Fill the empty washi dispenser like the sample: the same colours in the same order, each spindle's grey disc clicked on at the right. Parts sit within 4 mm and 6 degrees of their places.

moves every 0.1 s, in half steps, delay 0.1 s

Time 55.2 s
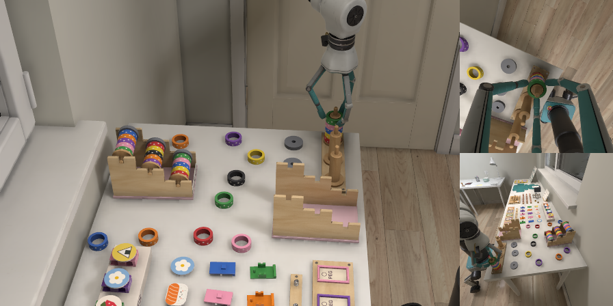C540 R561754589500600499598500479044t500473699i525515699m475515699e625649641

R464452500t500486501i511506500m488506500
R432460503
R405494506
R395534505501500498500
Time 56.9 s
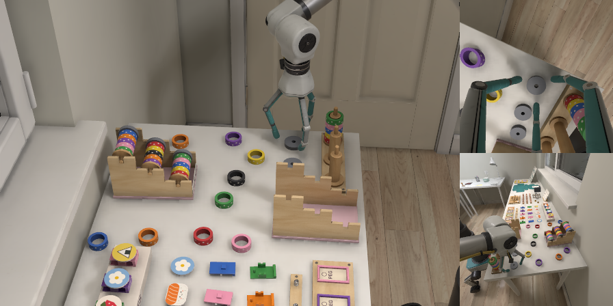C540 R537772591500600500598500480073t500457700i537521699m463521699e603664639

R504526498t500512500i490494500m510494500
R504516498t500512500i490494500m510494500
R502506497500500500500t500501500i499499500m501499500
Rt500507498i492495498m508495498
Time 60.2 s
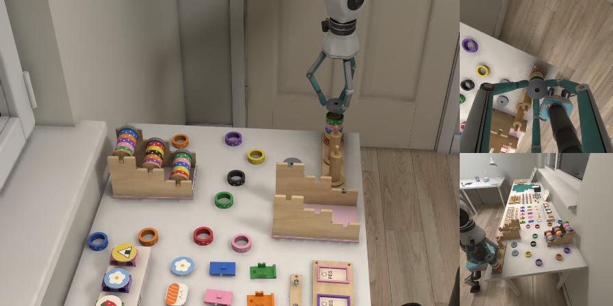C540 R560745590500600500598500480039t500475698i522514699m476514699e628647641

R501508498
R501506498m527486490
hold
hold
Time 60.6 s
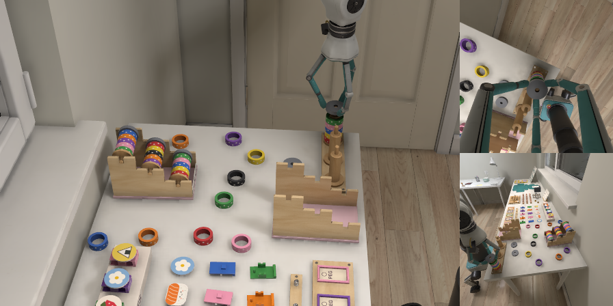C540 R560747590500600500598500480039t500476698i522514699m476514699e628647641

hold
R502504497t500521494i469484488m533482487
R502512497t500530490i459478481m544476480
R502518497t500531489i457477480m545475479
R502520497m545475478
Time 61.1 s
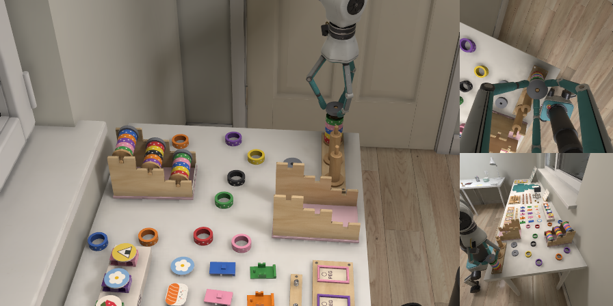C540 R560748590500600500598500480039t500476698i522513699m476514699e627647641

R503520500i456478479
R503522500
R501522498
R501528498i456479480m544475479
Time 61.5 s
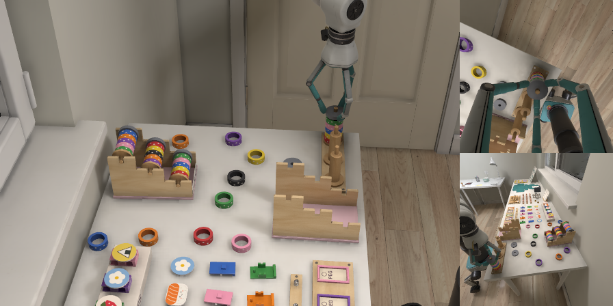C540 R560751590500600500598500480038t500477698i522513698m477515698e626648641

R501530498t500532488i459476481m543474481
R503530500
hold
R503526500
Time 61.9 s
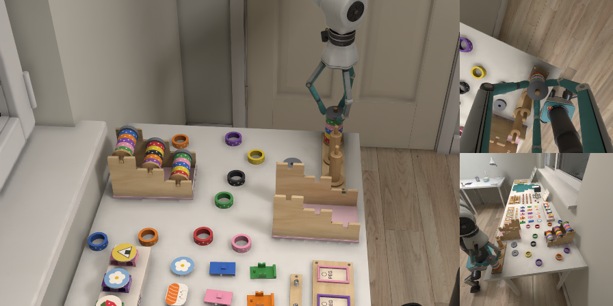C540 R560752590499600500598501480038t500477697i523513698m477515698e626648641

R503518500
R503508500
R503498500e507504500
R503492500
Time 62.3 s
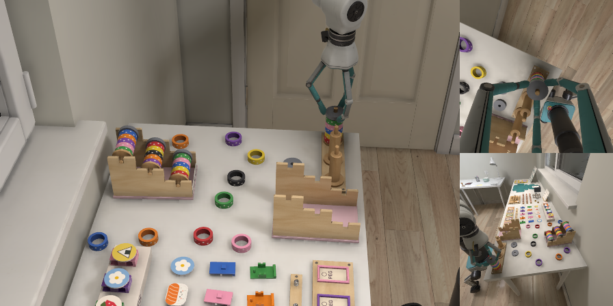C540 R560752590499600500598501480038t500477697i523512698m477515698e626648641

R501488498
R502486497
hold
R502490497
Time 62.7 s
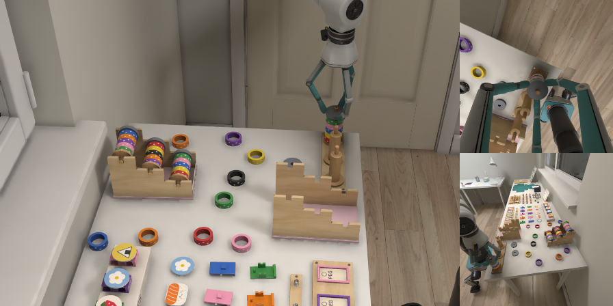C540 R560751590500600500598500480038t500477697i523512698m476515699e627648641

hold
hold
hold
R501504498t500516495i478487492m523486492
R501510498t500499500i500500501m500500501
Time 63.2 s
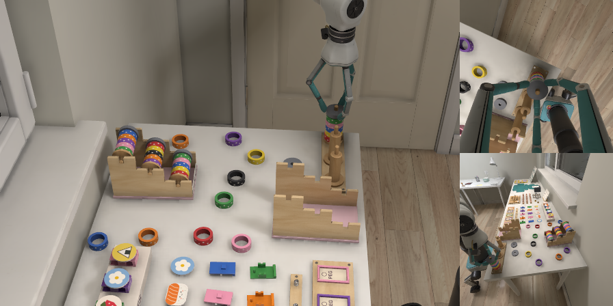C540 R560750590500600500598500480038t500477697i523512698m476515699e627648641

Ri501500500m499500500
Rt500499500i501501500m499501500
Rt500499500i501501500m499501500
R502494497t500498500i501501500m498501500
R502480501499504502500t500489501i508505500m492504500
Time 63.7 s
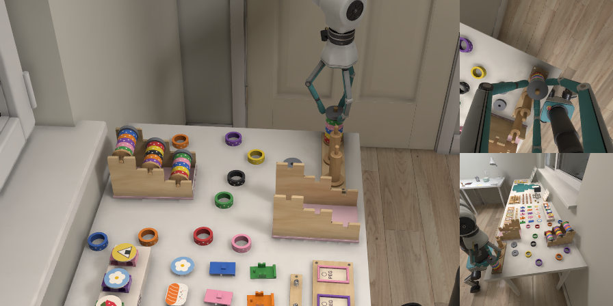C540 R560751590500600500598500480044t500474698i525514699m474517699e626648641

R501462506496510499500t500483501i512508500m488506500
R498456516485532496500t500482501i514508500m487506500
R495460524474554491500t500489501
R493472530465572486500i505503501
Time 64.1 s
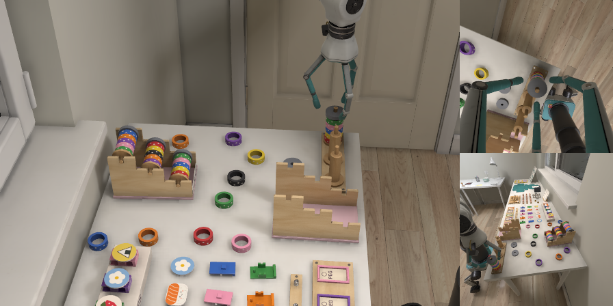C540 R560747591500600497597499475072t500458699i536521699m463522699e629647641

R493482530463578482500e542490497
R494490531463580479500e531496496
R493496530464578475500e518504499
R493502530463578469500
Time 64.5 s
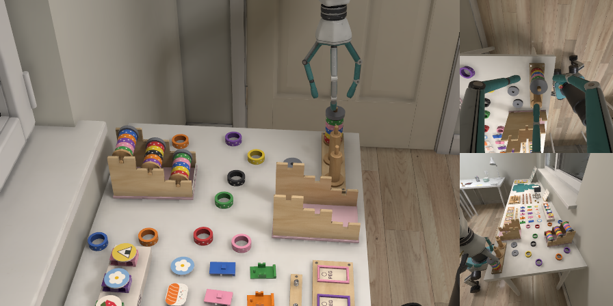C540 R559743594504597477578483440082t500453699i541524700m459524699e636645640

R492506527464576465500
R493512525466574459500
R495514524468570456500
R496518522469568451500
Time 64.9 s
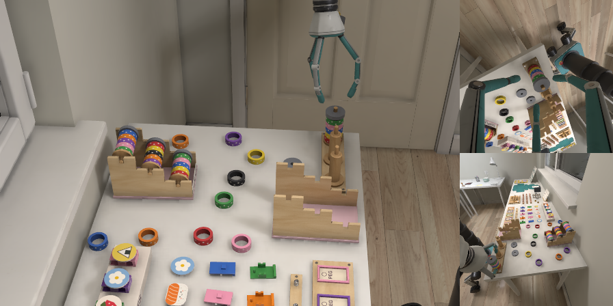C540 R558744597507589455541457420082t500453699i541524700m459524699e636645640

R496518522469566449500
R497520520468564446500
R495522519469562441500
R498526516470558437500
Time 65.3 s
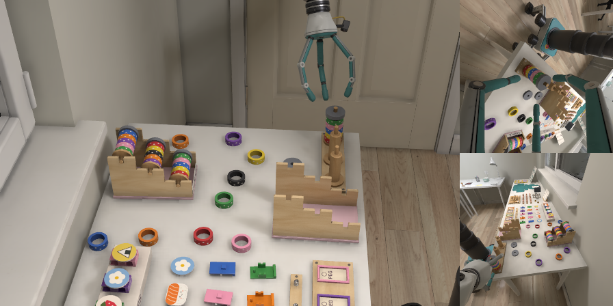C540 R557746600510577437494437423082t500453699i541524700m459524699e630648641

R496528515470554434500
R499530512471550433500
R499530512471546430500
R500532507473542427500
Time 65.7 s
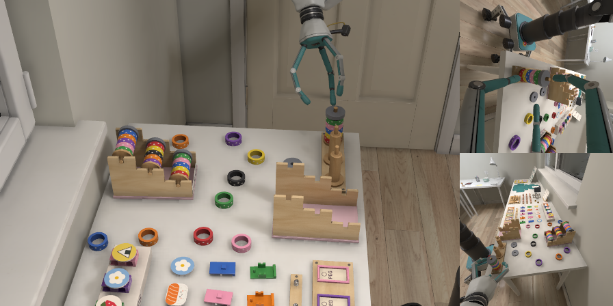C540 R557750602513560421449436443082t500453699i541524700m459524699e620654641

R498534506473538424500
R500536503472534421500
R500536500472530421500
R502536497474526422500
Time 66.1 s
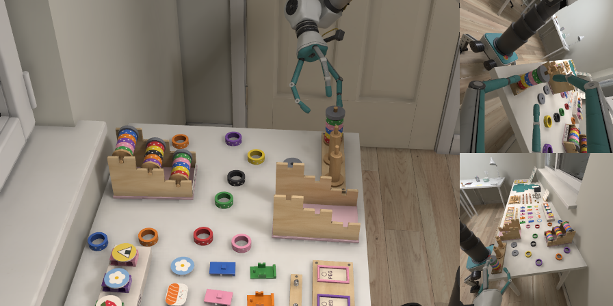C540 R556754603515540409415458468082t500453699i541524700m459524699e609665640

R502534494477520427500
R504532491483512447500e444578467
R503526490488508466500e459560474
R503516490495504484500
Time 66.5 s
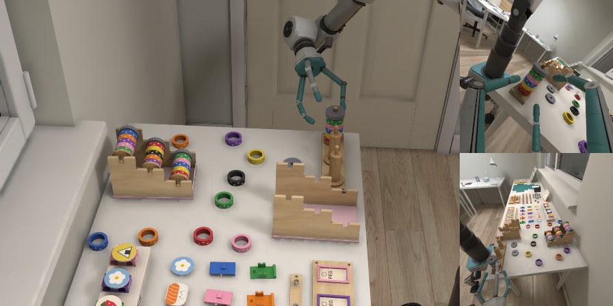C540 R556759602515520403402493483082t500453699i541524700m459524699e599679636

hold
hold
hold
hold
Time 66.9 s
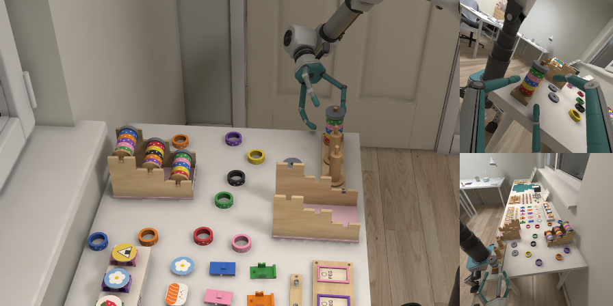C540 R556761601515517403401500485082t500453699i541524700m459524699e597682634

hold
hold
R504496498
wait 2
R505496486
R508496473
R511494453502498501500
R512494441
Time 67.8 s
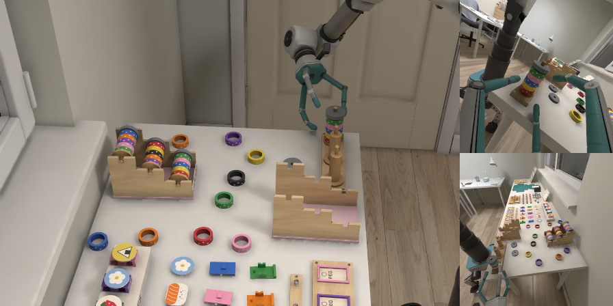C540 R557761600515517403401500485082t500453699i541524700m459524699e597681635

R511494443
R510496457502500501500
R507496475
hold
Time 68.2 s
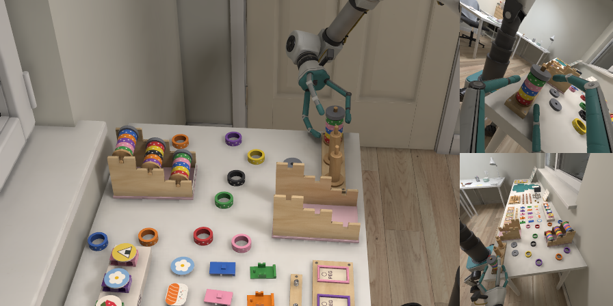C540 R558761591516518403401500484082t500453699i541524700m459524699e600677636

hold
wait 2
R500504497t500506500i495497500m505497500
R495510496499500502500t500511500i490494500m510494500
R495510496t500512500i490494500m510494500
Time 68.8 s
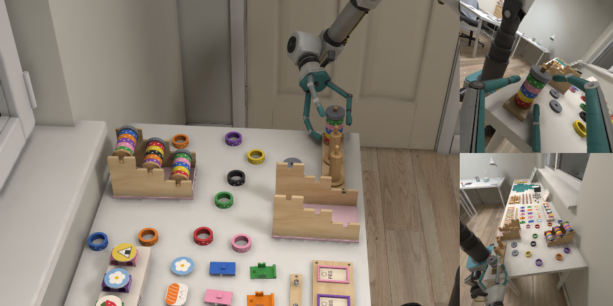C540 R558761590515518403401500484080t500454699i541523700m460523699e600676637

R497506498t500512500i489494500m510494500
Rt500499500i489494500m510494500
Rt500498500i489494500m510494500
Ri489493500m510494500
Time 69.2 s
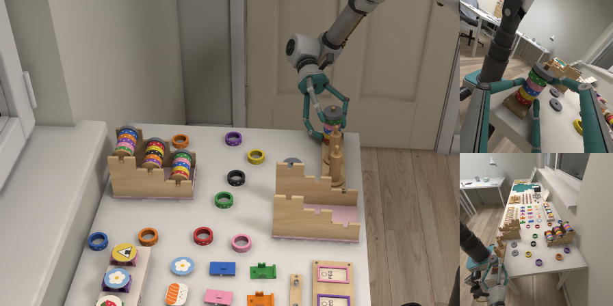C540 R558763590515518403401499484052t500465700i527516700m473516699e599678636

Rt500501499i499499499m505497500
Rt500510498i492495496m507496497
Rt500522495i480488491m519489492
Rt500533491i466480484m532481484
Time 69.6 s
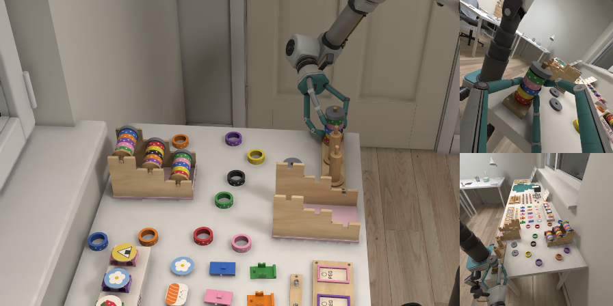C540 R557763590515518403401499484041t500463699i520512699m482511699e599678636

R501492498t500534490i469478485m531480484
R501476498t500537489i475478487m532478483
R502454497i476477487m532477483
R502424491503498510500i477476487m532476483
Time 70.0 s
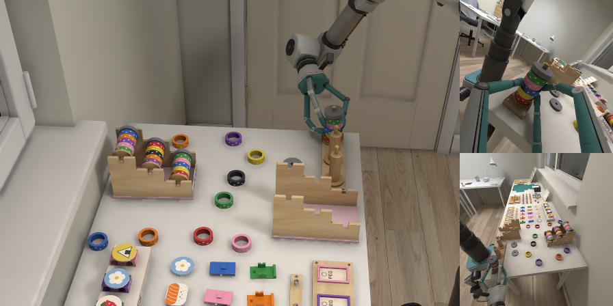C540 R557762590515518403401499484031t500466698i509511696m486510697e599678636

R502400484507496520500t500535490
R504400475513488543500
R506412466517480561500i476475486m530474483
R506430459520472573500
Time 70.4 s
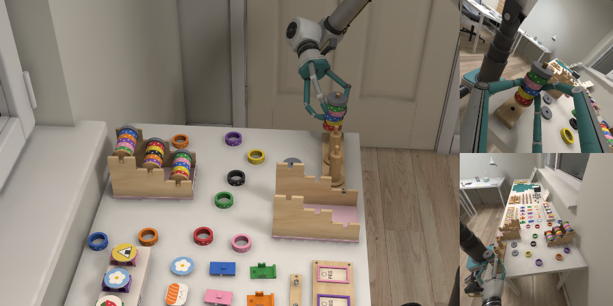C540 R557750588516522404402490482030t500466698i510510697m488510697e607667640

R505442454522468577500
R506450449522464577500t500536489i477475486m528474483
R504456445522460577500
R505462441521456574500
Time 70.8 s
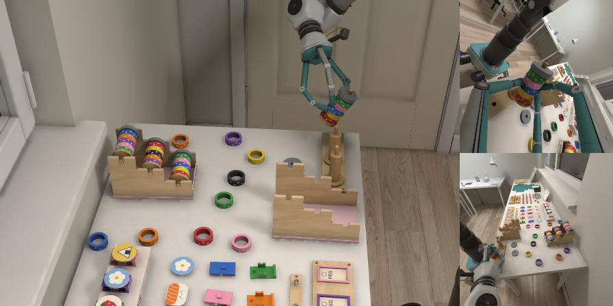C540 R558741582518541411418455463030t500466698i511510696m488510697e618656641

R505466438521452571500i478475487m527473484e534484501
R505468434521450569500
R507472432520446566500
R507476428521442564500
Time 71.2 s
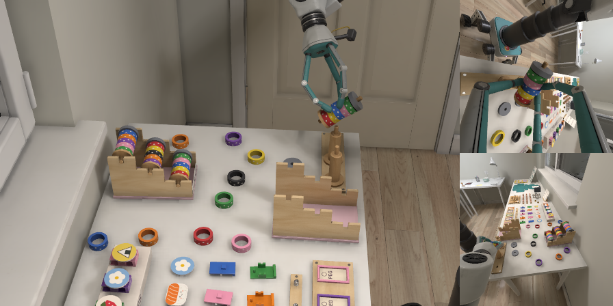C540 R559737573519559422454435440030t500466698i511510697m488510697e624652642

R507478425522440560500i479475488m526473484
R506482419522436557500
R506486416520434553500
R506490414520430550500i480475488m524472485
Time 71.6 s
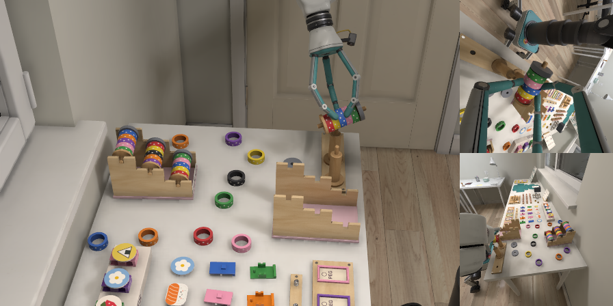C540 R560735562519575437501435424030t500466698i511509697m488510697e624652642

R508494410520428546500
R508498408520426543500
R509502406521426539500
R507506405520424536500
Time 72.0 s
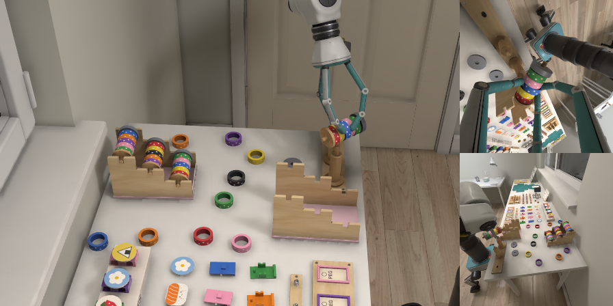C540 R560735549520587454547451427030t500465698i512509697m488510697e612658641

R509510406521426531500i481475488m523471485e358548455
R508514408519428527500e353548438
R508520410520432523500e351542424
R509526416519434517500i482475489m522471486
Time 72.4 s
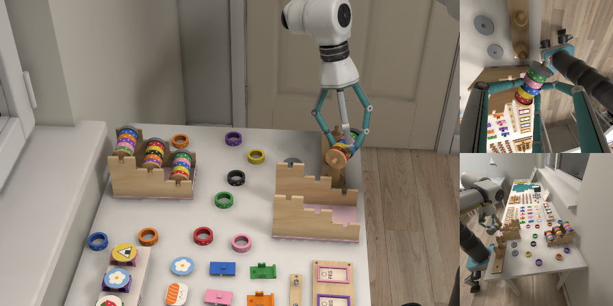C540 R561737537518594471578468446030t500465698i512509697m488510697e588666634

R509536419517438513500
R509550426514450511500i483475489m521470485
R509560436510464507500
R507560458
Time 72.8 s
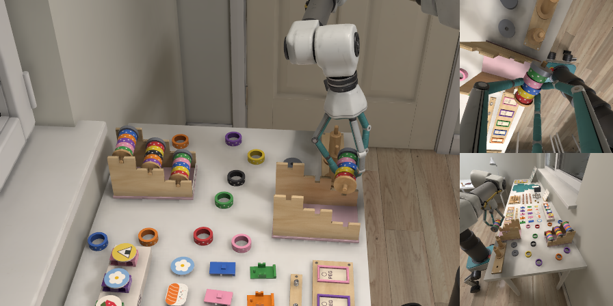C540 R562743524517598489596481479030t500465698i512509697m489509697e565674618

R504548478i484475489m520470485
R503530492
Ri485475490m519469486
R502502497
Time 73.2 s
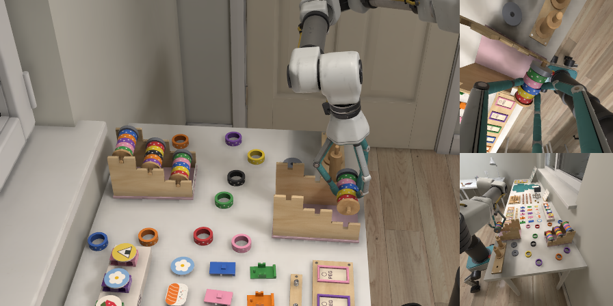C540 R562752519516598493598483487030t500465698i512509697m489509697e560679612

hold
R501498498502500501500
hold
hold
Rt500538488i486474490m518470486
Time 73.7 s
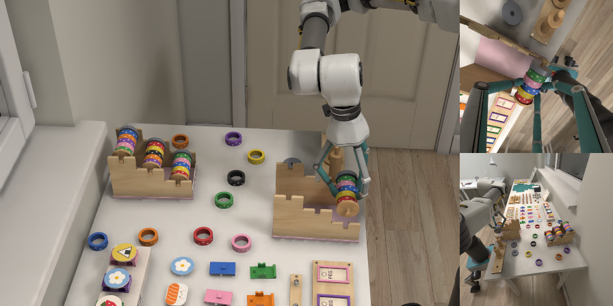C540 R562753519516599493598484487030t500465698i512508697m489509697e559680612

hold
hold
hold
hold
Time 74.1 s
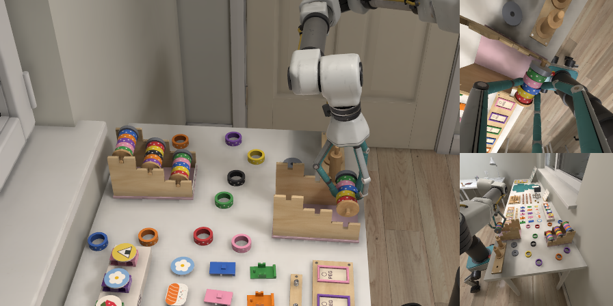C540 R562753519515599493598484487030t500464698i513508697m489509697e559680612

hold
hold
hold
Ri486473490m517471487
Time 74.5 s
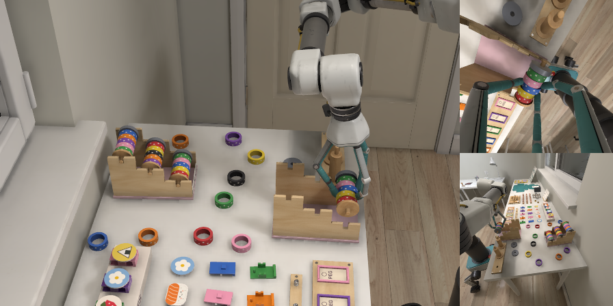C540 R562753519515599493598484487030t500464698i513508697m489509697e559680612

hold
R502498497503500500500
R501498496507502498500
R500500493511502496500
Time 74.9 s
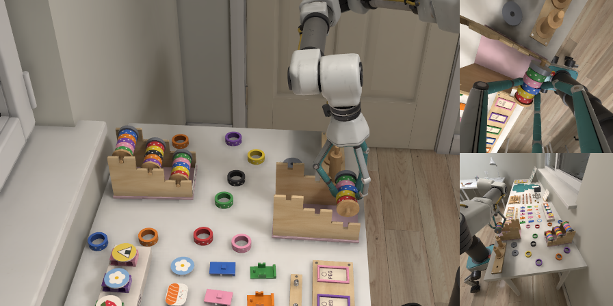C540 R562753519515599493598484487030t500464698i513508698m490509697e559680611

R498506493510502497500
R501512496508500499500
R501516498
R503516500
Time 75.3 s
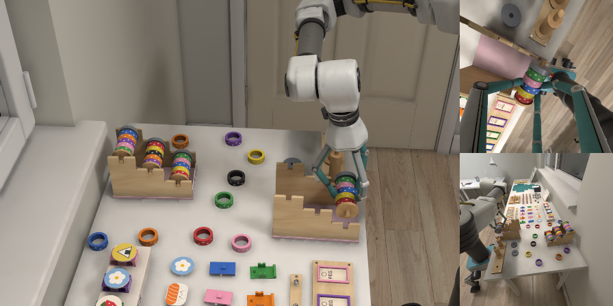C540 R562754518517598498597483485030t500464698i513508698m490509697e556681608

R501514496499500502500
R502510497494500501500
R503510500487500500500
R502514507482500501500
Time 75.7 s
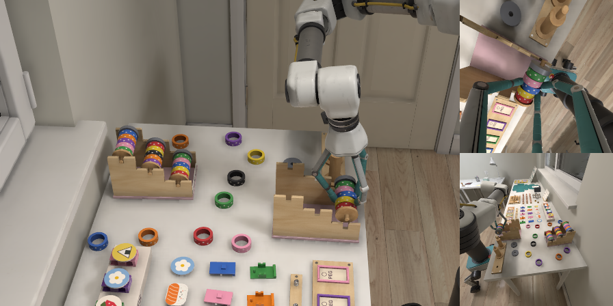C540 R562757518517599498597483485030t500464698i513508698m490509697e556682607

R503518510480500503500
R504520508485500503500
R502520504490500503500
R502518501
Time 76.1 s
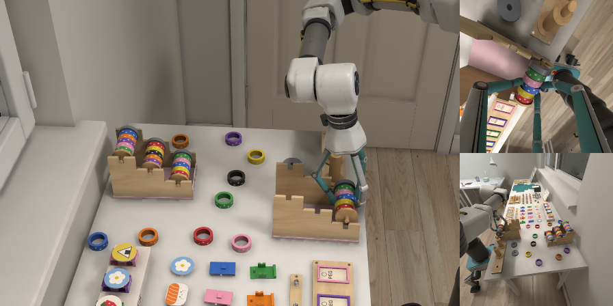C540 R562760519516598488598482487030t500464698i513507698m490509697e563682614

R503516500
R501512498
R502510497
R501508498
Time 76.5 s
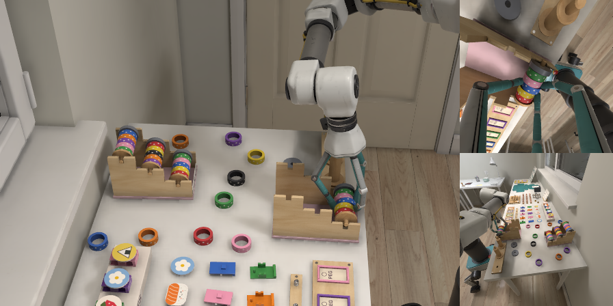C540 R562763519516598486598482487030t500464698i513508698m489509697e565683616

hold
hold
hold
Ri485473489m516471488
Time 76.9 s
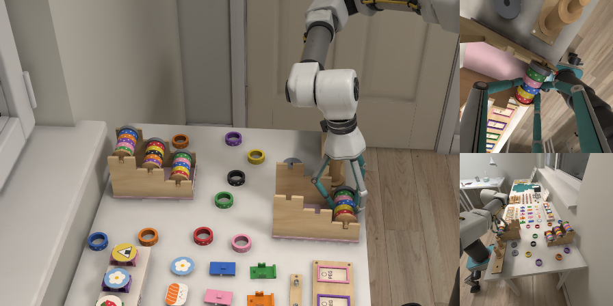C540 R562764519516598486598483487030t500464698i513508698m489509697e565684616

hold
hold
R501498498
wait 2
R500502500t500522495i490488495m511487494
R502506501t500502500i499499500m501498500
Rt500499500i501500500m499500500
Rt500498500i502500500m499500500
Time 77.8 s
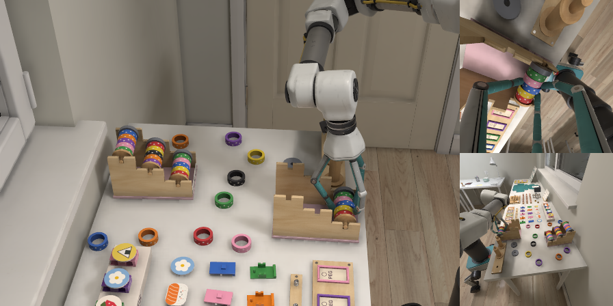C540 R562765519516598486598483487032t500463699i513509698m488509698e565684616

Rt500498500i502500500m499501500
R501492498t500498500i503500500m498501500
R501474498t500492500i512506500m487506500
R501448498t500487501i526513501m476511501
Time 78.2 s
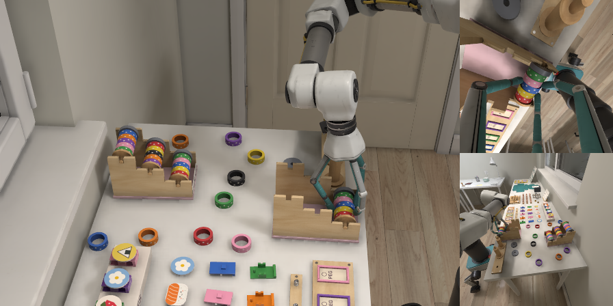C540 R562765519516598486598483487037t500460699i515510698m487511698e565684616

R503412500t500485501i526514501m475512501e499460512
R502382501t500491501i515509501e496448509
R491366511503502502500t500498500i504503500e497438513
R478370526505502504500t500502500
